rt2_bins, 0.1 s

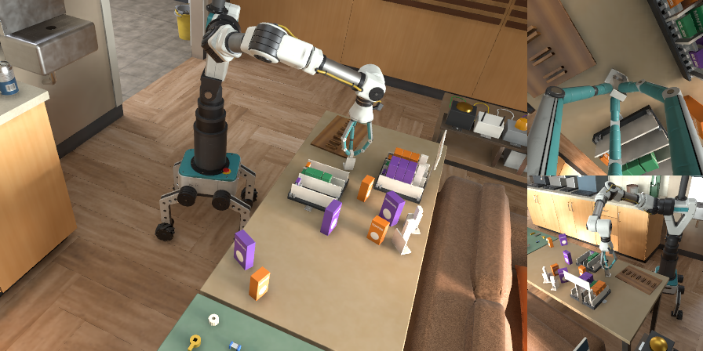R 595 -439 871, 0 0 -100, 11 -99 0, 11, tips 0 -11 199, 11 6 199, -11 6 199. Base. Camera 309 -1765 1781, -1 78 -63, 99 8 8

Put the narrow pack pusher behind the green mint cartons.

0 128 128 130 128 128 127 238 128 131 127 124 126 126 132 126 126 128 128 128
